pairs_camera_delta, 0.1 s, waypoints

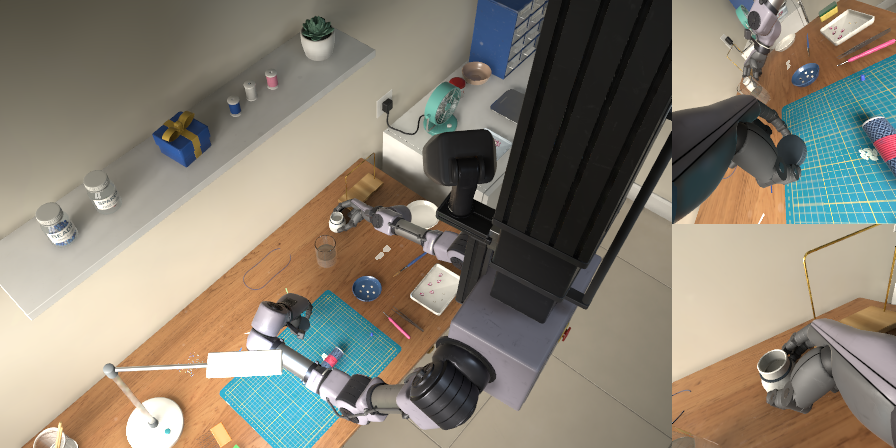R 8 -9 2102, -76 51 41, -21 -79 58, 47, tips 15 14 124, 23 76 126, 5 76 125, -12 42 56, -27 39 52. L -100 281 1833, 4 59 81, -44 74 -52, 27, tips 15 -16 125, 23 -72 126, 5 -45 62, -12 -43 55, -28 -41 51. Base. Camera 1719, -5 -59 -81

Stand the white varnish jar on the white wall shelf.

R: position x=-13 y=-10 z=-22 rotation rx=+0.1 ry=-0.2 rz=-0.4 grip=-15 thumb thumb_x=+5 thumb_y=+43 thumb_z=-14 index index_x=-2 index_y=-22 index_z=-6 middle middle_x=+0 middle_y=-22 middle_z=-8 ring ring_x=+0 ring_y=+0 ring_z=+0 little little_x=+0 little_y=+1 little_z=-1 | L: position x=+0 y=+0 z=+0 rotation rx=+0.0 ry=+0.2 rz=+0.1 grip=-15 thumb thumb_x=+3 thumb_y=-15 thumb_z=-2 index index_x=-1 index_y=+14 index_z=-3 middle middle_x=+0 middle_y=+0 middle_z=+1 ring ring_x=+0 ring_y=+1 ring_z=+1 little little_x=+0 little_y=+1 little_z=+0 | base forward=+0 left=-1 turn_left=+0.0
